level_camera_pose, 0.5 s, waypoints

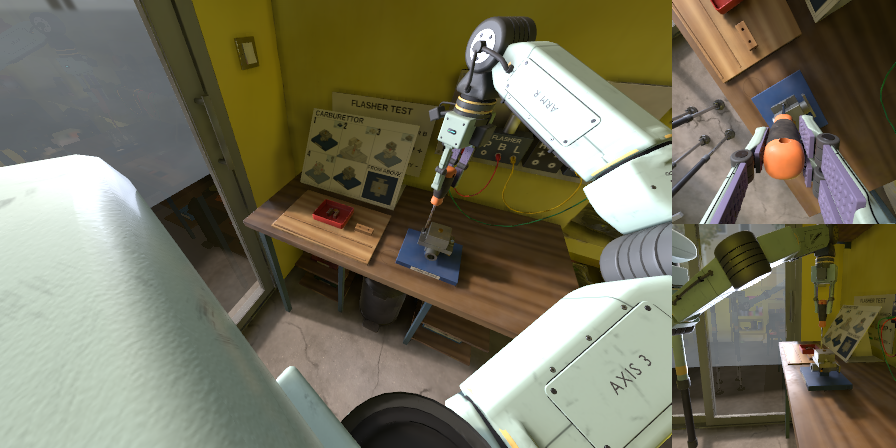R 253 287 450, -1 100 1, 84 0 54, 31. Base. Camera 1352, 0 69 72, 100 0 0
R563572362499600501584500554031 B500500500

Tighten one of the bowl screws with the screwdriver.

R563572362499600500478500598022
